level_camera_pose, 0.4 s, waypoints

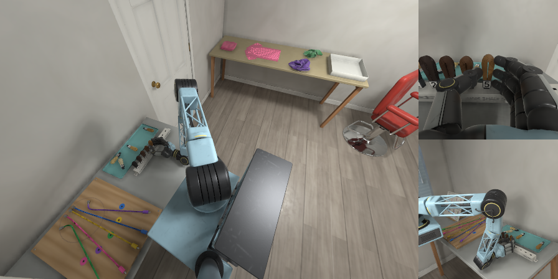R -413 909 580, -93 -3 37, 37 4 93, 20, tips 0 -24 176, 30 20 178, 0 20 178, -30 19 178. Base. Camera 968, 0 82 57, 100 0 0
R397727395407497537537504593020t500500500i500500500m500500500r500500500 B500500500

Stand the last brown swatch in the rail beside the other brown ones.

R396729395407497537537504593006t500505498i500498500m500496499r500498500
